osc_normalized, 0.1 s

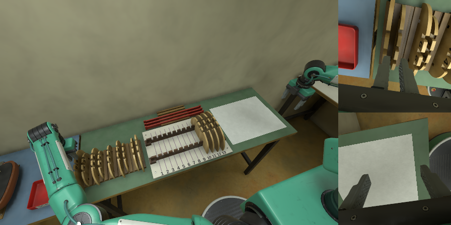R 493 -410 981, 0 0 -100, -100 1 0, 82. L 567 757 965, 0 -1 -100, -1 -100 1, 16. Base. Camera 106 392 1646, 63 -17 -76, -31 -95 -5

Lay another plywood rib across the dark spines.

[0.000, 0.000, 0.000, 0.000, 0.000, 0.000, -0.49, 0.000, 0.032, -0.034, 0.000, 0.000, 0.000, 0.71, 0.000, 0.000, 0.000]
